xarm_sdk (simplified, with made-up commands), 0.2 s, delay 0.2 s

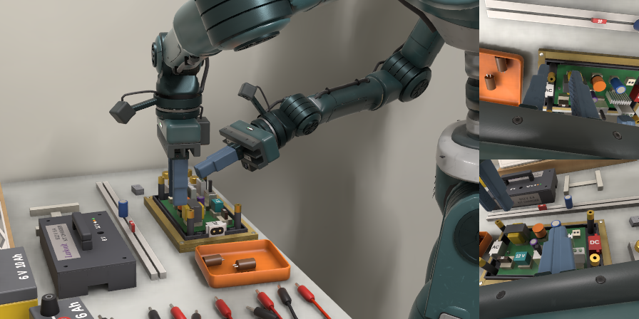R 432 117 76, 56 75 -35, 81 -59 1, 0. L 410 254 83, 0 -1 -100, 59 -81 1, 27. Base. Camera -40 1138 451, 35 -89 -30, -93 -38 3
right.set_servo_cartesian([432.5, 117.1, 76.2, 178.9, -69.2, 54.8])
right.set_gripper_position(0)
left.set_servo_cartesian([410.5, 253.7, 83.2, 179.6, 0.1, 36.3])
left.set_gripper_position(209)
base.move(0.0, 0.0, 0.0)

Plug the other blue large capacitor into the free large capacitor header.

right.set_servo_cartesian([432.5, 117.0, 76.1, 178.9, -69.3, 54.8])
right.set_gripper_position(1)
left.set_servo_cartesian([498.4, 223.7, 83.0, 179.4, -0.1, 36.3])
